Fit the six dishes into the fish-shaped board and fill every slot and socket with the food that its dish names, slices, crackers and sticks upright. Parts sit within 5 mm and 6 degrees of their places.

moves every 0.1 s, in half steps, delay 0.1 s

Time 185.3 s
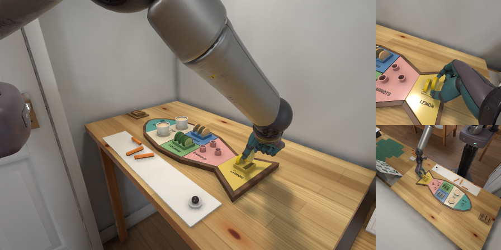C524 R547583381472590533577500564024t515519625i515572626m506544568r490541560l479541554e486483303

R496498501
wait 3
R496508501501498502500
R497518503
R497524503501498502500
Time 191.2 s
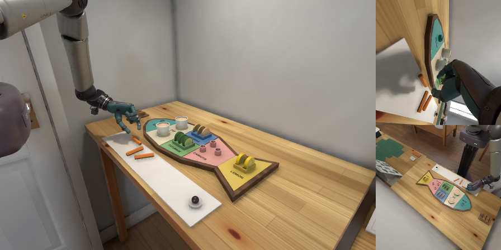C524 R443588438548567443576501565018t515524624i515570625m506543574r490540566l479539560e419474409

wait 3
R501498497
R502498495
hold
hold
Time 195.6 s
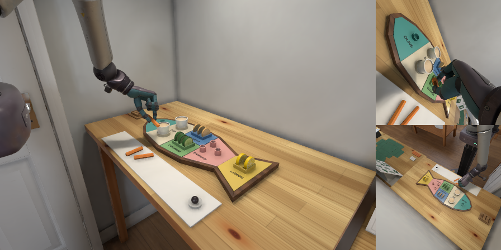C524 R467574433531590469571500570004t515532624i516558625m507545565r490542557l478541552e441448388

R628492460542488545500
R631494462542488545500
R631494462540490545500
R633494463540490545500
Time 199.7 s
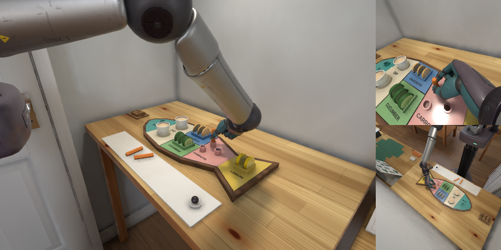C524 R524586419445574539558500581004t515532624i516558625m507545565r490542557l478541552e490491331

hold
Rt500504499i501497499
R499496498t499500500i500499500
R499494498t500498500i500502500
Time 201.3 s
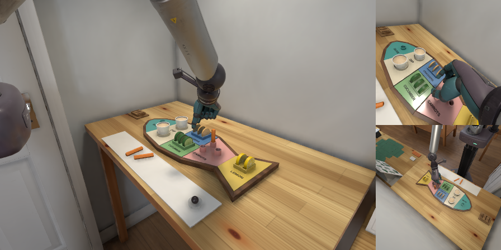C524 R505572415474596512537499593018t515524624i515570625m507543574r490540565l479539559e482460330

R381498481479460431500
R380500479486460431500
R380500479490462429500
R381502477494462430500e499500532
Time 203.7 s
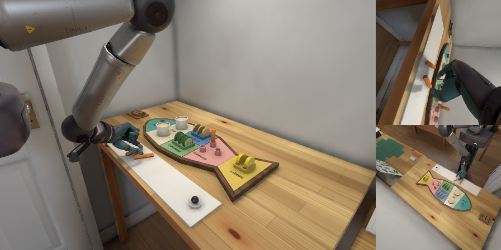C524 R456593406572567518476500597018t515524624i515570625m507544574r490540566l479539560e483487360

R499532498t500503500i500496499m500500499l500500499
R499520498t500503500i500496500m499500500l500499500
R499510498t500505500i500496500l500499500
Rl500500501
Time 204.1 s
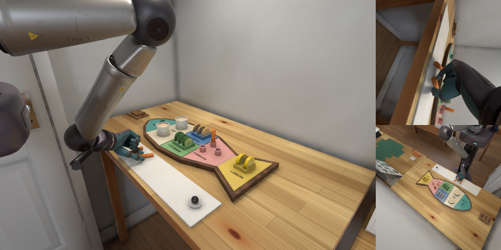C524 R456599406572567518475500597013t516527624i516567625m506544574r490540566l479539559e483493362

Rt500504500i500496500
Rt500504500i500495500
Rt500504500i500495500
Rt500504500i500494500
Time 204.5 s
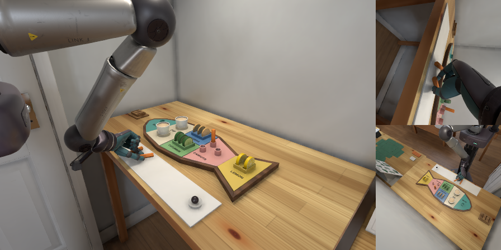C524 R456599406572567518475500597007t515531624i515563626m506544574r490540566l478539560e482494362

Rt500505500i501494500
Rt500501499i500497499
R499496498t501505498i501493497m500500498r500500499l501500498
R501488497501500502500t501507498i501492497m501500497r500500497l501500497
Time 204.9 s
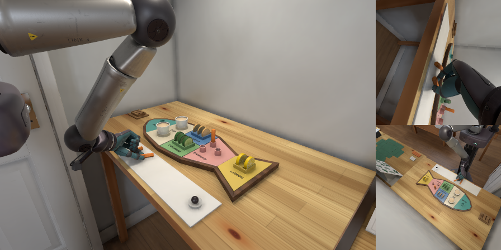C524 R456599406572567518475500597004t515533624i515560626m506544574r490540566l478539560e483494362

R506470500499504504500t501507498i501494498
R517458500498510511500t500505499i500497500m500500497r500500497l500500497
R534454505495520523500m500500497r500500497e507420455
R551458507494528532500m500500497r500501498l500501498e507408438
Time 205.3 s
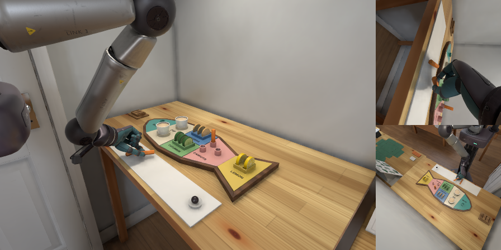C524 R458594406570570515479500598003t515534624i516560626m506544571r490540562l479539556e483488360

R569460509497538544500i501495498e504402422
R582462509497544550500e498400418
R591460510501548557500
R593460509506550557500
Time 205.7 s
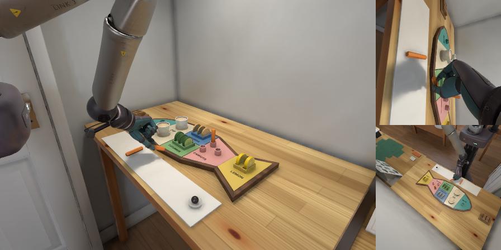C524 R469588407551586499502500600003t515534624i516559625m507544568r490541561l479540555e484472348

R593460509511552560500
R594462507515552558500
R594462507518550557500
R593462505524550555500
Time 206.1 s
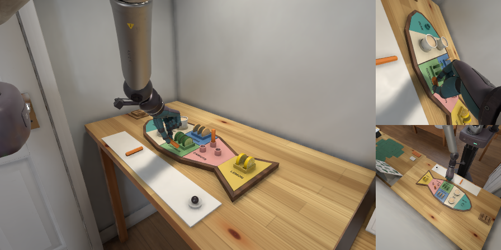C524 R485583408517598494533500595003t515534624i516559625m507544568r490541561l479540555e481460336

R593462505527550552500
R592466501530550549500
R585468501533548544500
R576474498533544539500
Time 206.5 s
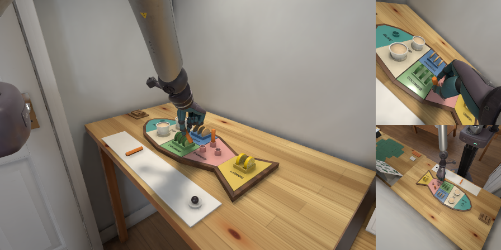C524 R500576410486599510559501580003t515534624i516559625m507544568r490541561l479540555e481457328

R563484499530536530500
R550496497523528523500
R532514499516520515500
R519526500510512509500
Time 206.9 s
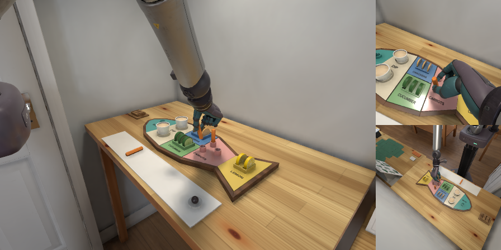C524 R510574411472591530575501566003t515534624i516559625m507544568r490541561l479540555e483463319

R506524500
hold
hold
hold
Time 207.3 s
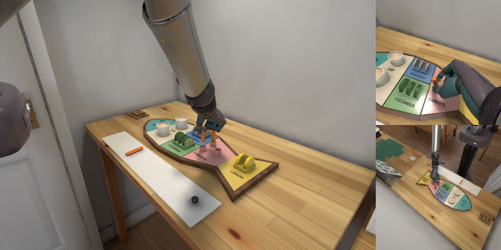C524 R512577411471589534577501563003t515534624i516559625m507544568r490541561l479540555e485469316

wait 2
R497510499503500501500t501505499i500497499
R497522499504502501500
R497526499
R497522499
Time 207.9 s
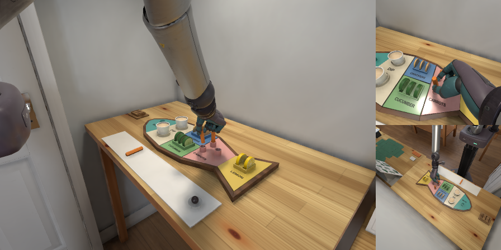C524 R512579411471589535577501563003t515534624i516560625m507544568r490541561l479540555e486472315

R495514504
R493508505503500501500
R499506498510498509500
R507506489521498518500
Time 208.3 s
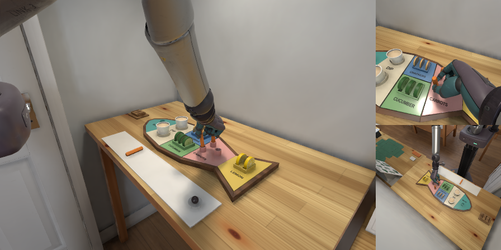C524 R511582411471589536578500563003t516534624i516560625m507544568r490541561l479540555e487476313

R513508483530500523500e502548465
R512510481530500525500e502556463
R510514486523500517500e501542480
R503516490512500510500e502536487
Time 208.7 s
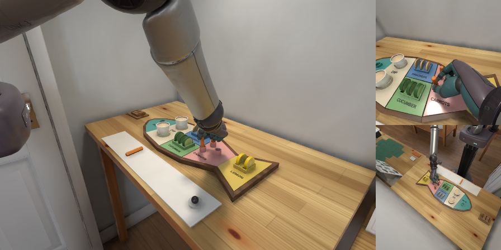C524 R513583410460578548577500563003t516534624i516560625m507544568r490541561l479540555e487484308

R499516496e502522499
R497514499
hold
R498502501
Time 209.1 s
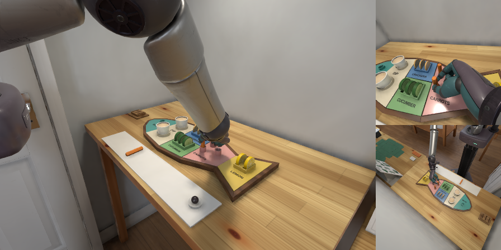C524 R513586409457574552577501563003t516534624i516560625m507544568r490541561l479540555e487488306

hold
hold
hold
Rt500502499i500498499
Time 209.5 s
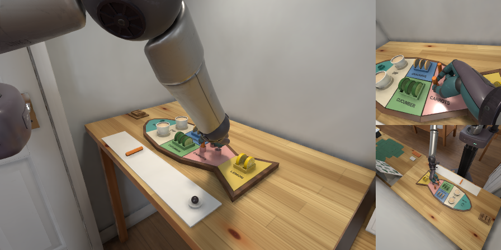C524 R513587409457574552577501563003t516534624i516560625m507544568r490541561l479540555e487489306

R498496501t499500500i500499500
R498494501t500498500i500502500
R497492499t500496500i499504500
R497488499t500489500i499511500m500500502r500500501l500500501
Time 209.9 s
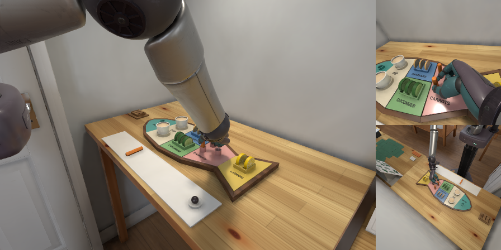C524 R514586409457574552577501563005t515532625i516561626m507544568r490541561l479540555e487489306

R497480499t500495500i500505500m500499503r500500502l500500502
R497458499t500494500i500505500m500499504r500499503l500499503
R494436500499498498500t500498500r500499503
R482418502493488492500m500500502r500500502l500499502
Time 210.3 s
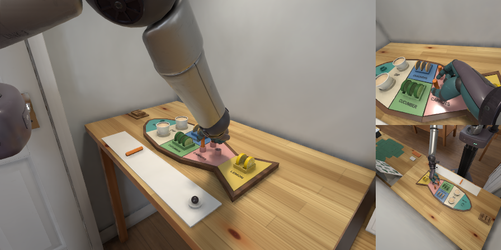C524 R513582409457574552577501563016t515525624i515569626m507543572r490540563l478539557e487486306

R462418507484476485500m500501502r500500502
R442438510473462473500l501500501
R428464513469452467500
R419484512468446458500
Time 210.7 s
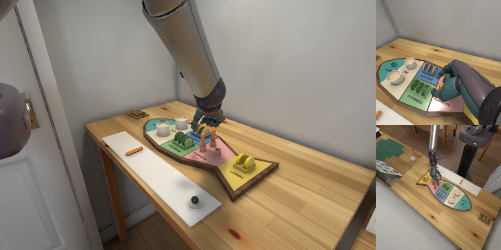C524 R507570409459583537567500574018t515524625i515570626m507544574r490540566l479539559e484468312

R415492511471444455500
R412496510476442451500
R412496508480442450500
R410496509484442449500
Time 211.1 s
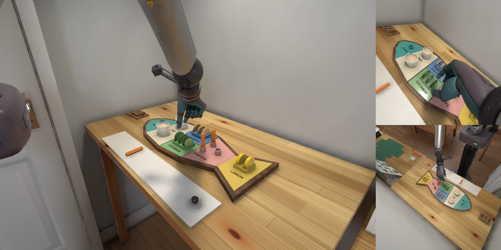C524 R493569411476596511538499592018t515524625i515570626m507544574r490540566l479539559e479454324

R409496507487444447500
R408498505493444445500
R410500503497444446500
R410500503501444444500
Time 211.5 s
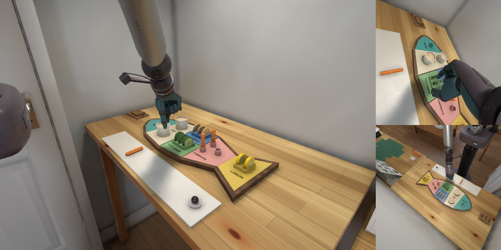C524 R479569412506600500504499600018t515524625i515570626m507544574r490540566l479539559e475447330

R411502500506444447500e512514509
R411502500511442447500e522528503
R412504498515442448500e530542500
R414502497520444450500e532552501
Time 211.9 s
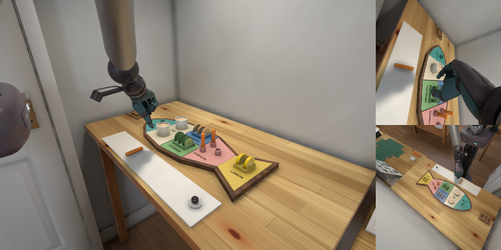C524 R465569412537592512470500595018t515524625i515570626m507544574r490540566l479539559e476449331

R418504497524446455500e534562500
R428506496524454461500e535568498
R441514496523460468500e533572499
R456528497517470477500e532578501
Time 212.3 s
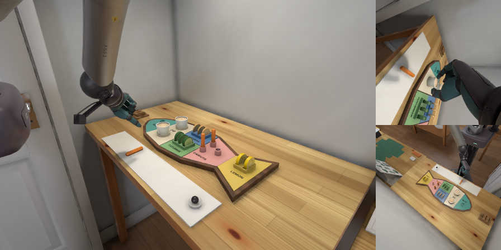C524 R452569413552577537442500581018t515524625i515570626m507544574r490540566l479539559e481458332

R470542498514478485500e529582504
R480552499509486490500e525582506
R487554498506492494500
R490554497503496497500
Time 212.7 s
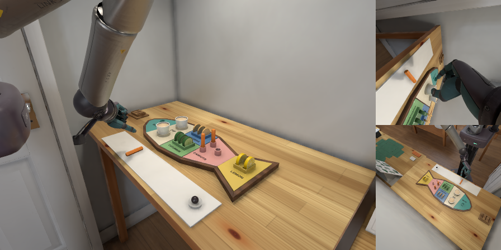C524 R447576413554568550432500573018t515524625i515570626m507544574r490540566l479539559e486472332

R495554498
R497552497
R499548498e507554502
R497534499
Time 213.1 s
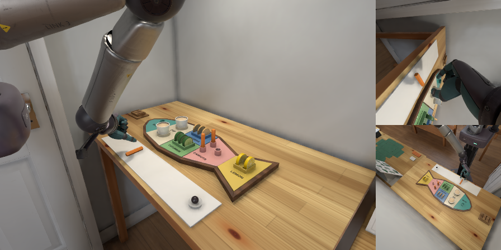C524 R446586413554567551431500572018t515524625i515570626m507544574r490540566l479539559e489483334

hold
hold
hold
R501518497500498500500
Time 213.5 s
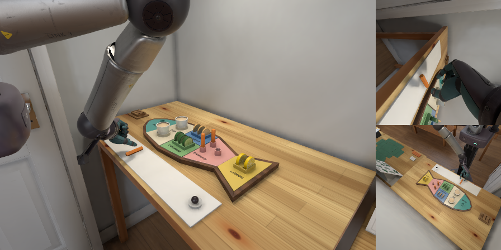C524 R446589413554567551431500572018t515524625i515570626m507544574r490540566l479539559e489488334

R501538497
R501550497
R499544498t500501500i500499500
R499532498t500506499i500495499m500500499r500500499
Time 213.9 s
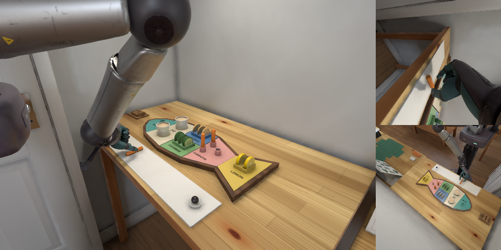C524 R446595413553567552431500572018t515524625i515570626m507544574r490540566l479539559e490493335

R499518498t500505500i500495500m499500500r500500501
R497510499t500505500i500495500
R499504498t500503500i500496500r500500501
R499502498t500504500i500495500m500500501
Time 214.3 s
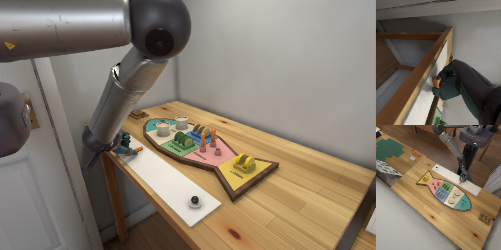C524 R446599413553567552430500572010t515529624i515565625m506544574r490540566l479539559e490497335

Rt500504500i500495500
Rt500504500i500495500
Rt501504500i501494500
Rt501505500
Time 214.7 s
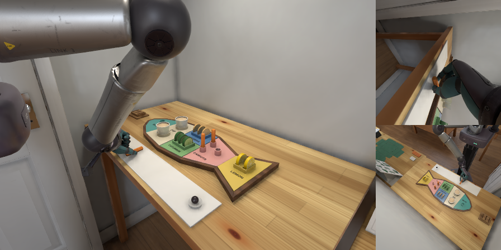C524 R446599413553567552430500572004t515533624i515561626m506544574r490540566l479539559e490497335

Rt501504499i501494498m500500499r500500499
R499496498t501507498i502491497m500500497r500500497l500500498
R499486498e502492495
R499464498t501509497i502490497m500500497r500500497l501500497
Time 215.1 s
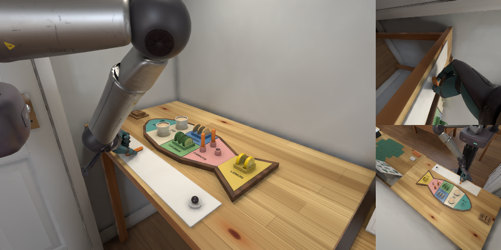C524 R446599413553567552430500572003t515534625i516559626m506544573r490540565l479539558e490497335

R499440498t500507498i500493498m500500497r500500497
R499410498t500506498i500494498m500500497l500500498
R500388500m500500497r499501498l500501499e486388486
R508376499499504503500e475366477
